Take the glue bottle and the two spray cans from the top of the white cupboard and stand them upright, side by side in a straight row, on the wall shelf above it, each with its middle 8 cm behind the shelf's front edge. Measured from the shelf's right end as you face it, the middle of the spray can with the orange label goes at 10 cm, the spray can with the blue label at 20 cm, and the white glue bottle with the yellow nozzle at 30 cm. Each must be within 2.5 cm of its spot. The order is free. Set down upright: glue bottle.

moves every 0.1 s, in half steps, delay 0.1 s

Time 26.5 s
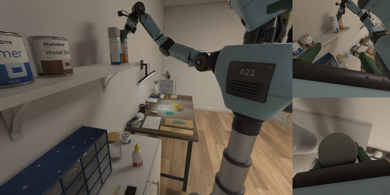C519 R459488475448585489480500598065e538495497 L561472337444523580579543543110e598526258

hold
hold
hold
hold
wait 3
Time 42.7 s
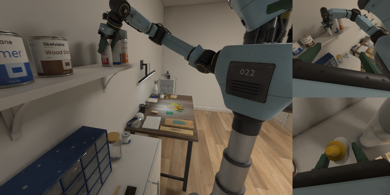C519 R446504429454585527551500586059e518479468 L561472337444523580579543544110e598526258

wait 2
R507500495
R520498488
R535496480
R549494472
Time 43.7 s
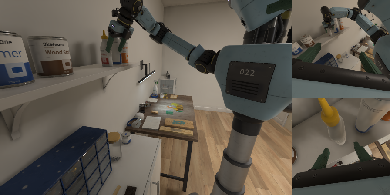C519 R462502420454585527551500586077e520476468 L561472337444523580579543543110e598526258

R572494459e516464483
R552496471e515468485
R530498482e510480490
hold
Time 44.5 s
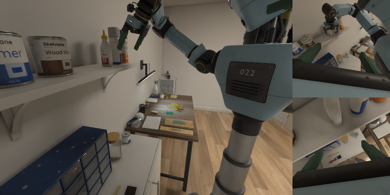C519 R478500410454585527551500586110e523469465 L561472337444523580579543543110e598526258

hold
R500500500
hold
hold
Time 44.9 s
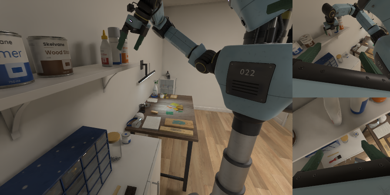C519 R478500410454585527551500586110e523469465 L561472337444523580579543544110e598526258

hold
hold
hold
hold
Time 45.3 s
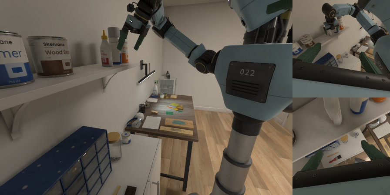C519 R478500410454585527551500586110e523469465 L561472337444523580579543544110e598526258

done
